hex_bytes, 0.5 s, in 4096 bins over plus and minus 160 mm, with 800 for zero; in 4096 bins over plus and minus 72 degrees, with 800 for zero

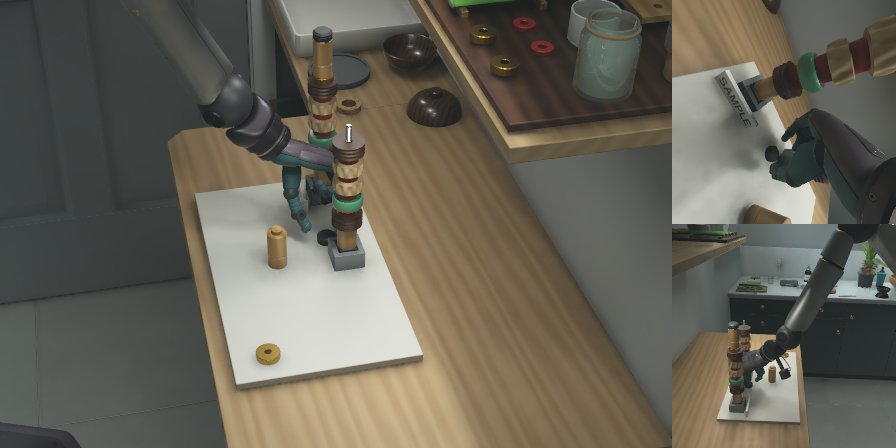R -12 1012 1304, 20 91 -38, 88 0 47, 24, tips 15 19 124, 15 74 125, 6 43 74, -10 40 66, -21 39 59. Base. Camera 1061, 0 62 79, 100 -1 0

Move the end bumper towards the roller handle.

8087F88E4800800800BF3800800800800800800800800800800800800800800800800800800
